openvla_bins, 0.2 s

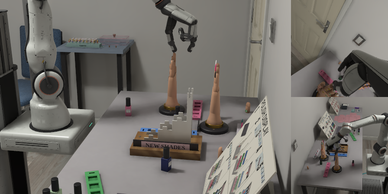R 151 -204 1663, 1 94 34, 100 -3 4, 23, tips 22 36 176, 22 99 178, 9 62 105, -14 57 94, -30 55 84. Base. Camera 627, -1 -94 -33

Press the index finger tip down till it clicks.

127 136 131 128 128 128 45 128 128 128 128 128 128 128 128 128 128 128 128 128 128 128 128 128 128
